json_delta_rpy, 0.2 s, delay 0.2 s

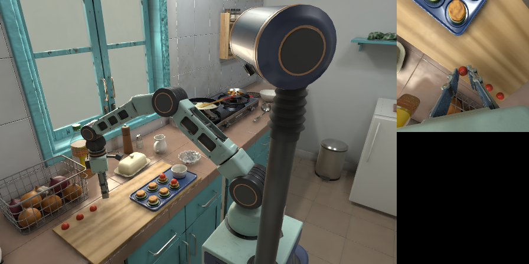R 619 123 66, 0 0 -100, -80 60 0, 26. Base. Camera -209 618 750, 52 -74 -42, -82 -58 0

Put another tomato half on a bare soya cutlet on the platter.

{"arm": {"position": {"x": -28.8, "y": -34.0, "z": 1.4}}}
